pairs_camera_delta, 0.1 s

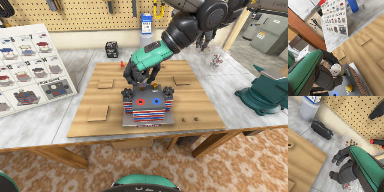R 288 -249 553, 0 67 75, -6 -74 67, 22, tips 15 28 125, 24 66 126, 6 66 125, -10 40 66, -21 39 60. L -6 -50 356, -9 66 75, 99 1 11, 32, tips 15 -25 124, 24 -72 125, 6 -72 124, -10 -43 56, -22 -42 51. Base. Head 3 44. Camera 394, -1 -67 -75

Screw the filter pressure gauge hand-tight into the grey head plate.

R: position x=-1 y=+0 z=+1 rotation rx=-0.1 ry=+0.0 rz=+0.0 grip=+1 thumb thumb_x=+0 thumb_y=+0 thumb_z=+0 index index_x=+0 index_y=+0 index_z=+0 middle middle_x=+0 middle_y=-1 middle_z=+0 ring ring_x=+0 ring_y=+0 ring_z=+0 little little_x=+0 little_y=+0 little_z=+0 | L: position x=-1 y=+6 z=+2 rotation rx=-0.1 ry=+0.0 rz=+0.0 grip=-15 thumb thumb_x=+3 thumb_y=-24 thumb_z=-8 index index_x=-2 index_y=+13 index_z=-3 middle middle_x=+0 middle_y=+12 middle_z=-3 ring ring_x=+0 ring_y=+0 ring_z=+0 little little_x=+1 little_y=+1 little_z=+0 | base forward=+0 left=+0 turn_left=+0.0 | head pan=+0.0 tilt=-0.1
